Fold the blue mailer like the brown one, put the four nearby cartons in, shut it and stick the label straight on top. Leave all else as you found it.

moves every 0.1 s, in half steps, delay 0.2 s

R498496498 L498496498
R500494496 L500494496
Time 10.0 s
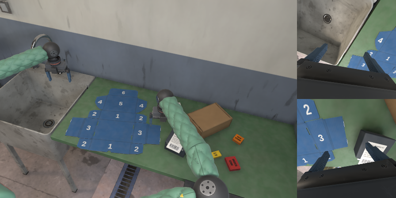C545 R526750450500600500600500495110e554686326 L372732520500600500600500495110e274693440

R498488496e498492514 L498490496e519500508
R496480497e498484514 L496484499e519494508
R496474499e498476516 L496476499e519486508
R498470498e498472514 L498470498e519480510
R500462498e498464514 L500464496e519474508
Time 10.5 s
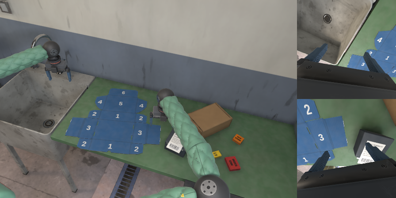C545 R527748450500600500600500495110e554685326 L372729520500600500600500495110e274692440

R500456496e498458514 L500458496e521468507
R498450496e496456515 L498452498e521464507
R498444498e496452515 L498444498e521462507
R498444498e496452515 L498446498e521462507
R498448498e496452515 L498448498e521462507
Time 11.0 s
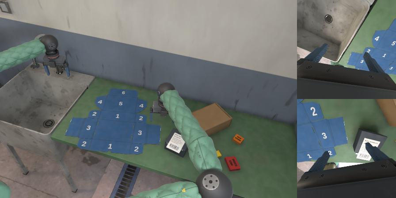C545 R526738450500600500600500495110e554676326 L372719520500600500600500495110e274683440

R498454496e498456514 L498454498e519466508
R498454496e498456514 L498454496e519464508
R498454496e498456514 L498456496e519464508
R498454498e496456517 L498456498e521466507
R498454498e496456517 L498456498e521468509
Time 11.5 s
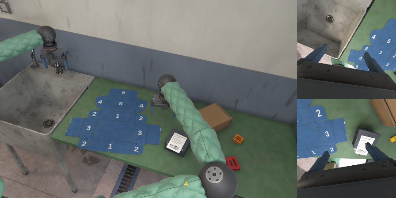C545 R526726450500600500600500495110e554664326 L372707520500600500600500495110e274671440

R498456496e498458516 L498458498e519468510
R498452496e498454514 L496452497e519462508
R498452496e498454516 L498452496e521462507
R498450498e496452517 L498450496e521462509
R498452498e496452517 L498454498e521464509
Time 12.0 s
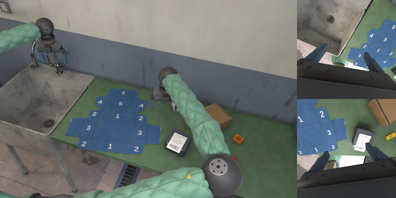C545 R526715450500600500600500495110e554653326 L372696520500600500600500495110e274660440

R498454496e496454517 L496456499e521466509
R498454496e498456514 L498456498e521464509
R498450496e498454516 L498452496e521462509
R498448496e496450517 L498448496e523460509
R498450496e496452517 L498450496e523462509
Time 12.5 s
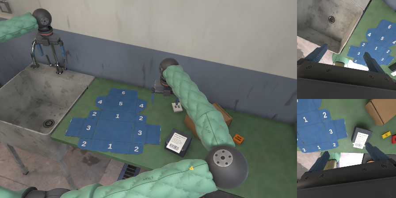C545 R526703450500600500600500495110e554642326 L372685520500600500600500495110e274649440

R498454496e496454517 L498454498e523464509
R498452498e496454517 L498454498e523464509
R498452498e496454517 L496452499e523464509
R498454496e496454517 L496454497e521466509
R498456496e498456516 L498456496e521466509
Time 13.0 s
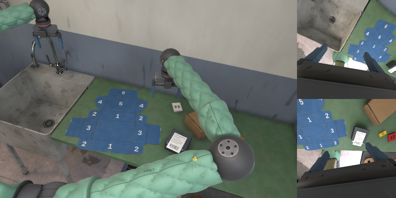C545 R527692450500600500600500495110e554630326 L372673520500600500600500495110e274637440

R498452496e496454519 L498454496e523464509
R498454496e496454519 L498454498e523464509
R496452497e496454517 L498454496e523464509
R496452497e496454519 L498454496e523464509
R498452496e496454519 L496452497e523464509
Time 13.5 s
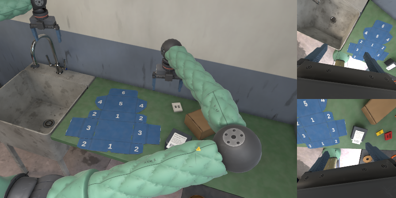C545 R527681450500600500600500495110e554619326 L372662520500600500600500495110e274626440

R498452496e496454519 L496454499e523464509
R498452496e496452519 L498452498e525464509
R498450496e496452519 L498452496e525464509
R498454496e496454519 L498454496e523464509
R498454496e496454519 L496456497e523464509
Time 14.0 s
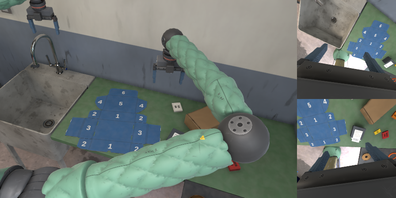C545 R526669450500600500600500495110e554608326 L372650520500600500600500495110e274615439

R498454496e496452519 L498454498e526464511
R498450498e496450519 L498452496e526464511
R498450498e496450519 L498452496e526462511
R496454497e496452519 L496456497e523464509
R495462495e498456518 L496462499e524468511
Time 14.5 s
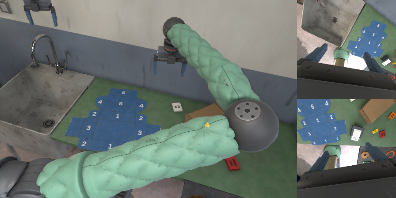C545 R527658450500600500600500495110e554597325 L372639520500600500600500495110e274603440

R498470496e498466518 L496470497e524476511
R498476498e496474519 L498476496e526484511
R498484496e496484519 L498486496e525496509
L498490498
hold
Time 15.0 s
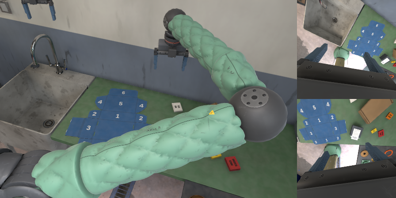C545 R527651450500600500600500495110e555587326 L372632520500600500600500495110e273594440

hold
hold
hold
B501497498
B502491495
B503483490
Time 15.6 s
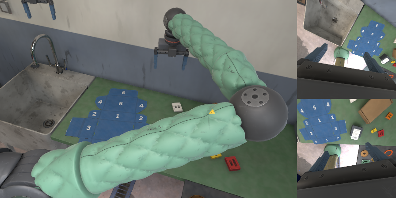C545 R527650450500600500600500495110e555587325 L373632520500600500600500495110e274593440

B504475486
B504468482
B505462478
L492486481 B505458477
B504453473
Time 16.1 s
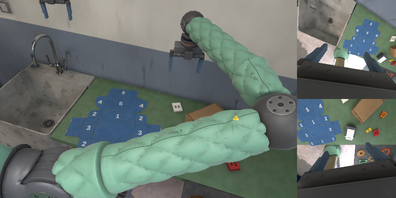C545 R546652446500600499600500491110e566588318 L395633523500600499600500490110e288593444

B503450474
B505451472
B507453472
B509457474
B508461476
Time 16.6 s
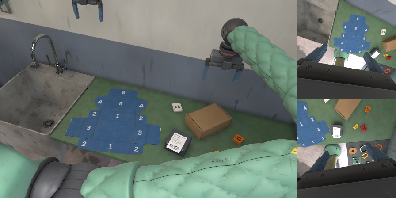C545 R580649426500600500598500481110e590588302 L437630517500600500598500481110e327593452

B507467479
B505471482
B503477487
B502484491
B501491494
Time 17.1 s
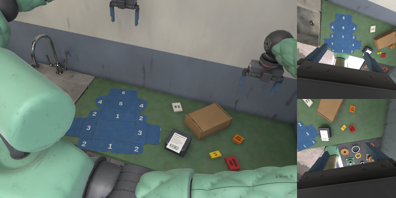C545 R611651415500600500596500474110e609587285 L475632516499600500596500474110e355593457

hold
hold
hold
hold
hold
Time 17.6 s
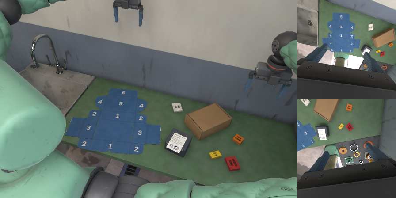C545 R614649410500600500596500472110e613585285 L479631514500600500596500472110e366594458

hold
L487490490
hold
hold
hold
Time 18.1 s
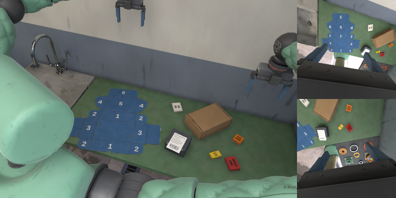C545 R615650410500600500596500472110e613586284 L481631513500600500596500472110e366594459

R504502501500500500460 L477546477500498500460
R504502500500500500460 L451588448500496500460
R496498497500500500460 L428608436500496500460e416542504
R489492495500500500460 L423602435500496500460e421538500
R491492495500500500460 L423604433500496500460e427542499
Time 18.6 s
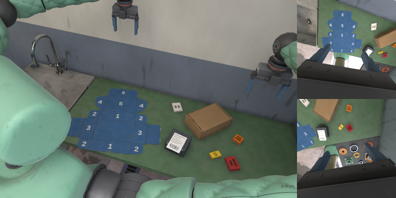C545 R615651411500600500596500472093e613586285 L474643507500600500597500474085e358598459

R496494497500500500460 L427608432498496498460e433548498
R498498500500500500460 L432610436498496500465e437548496
R500502500500500500460 L434612438498494500500e443548495
R500500500500500500470 L434608438e445548493
L432606438500496500500e442546489
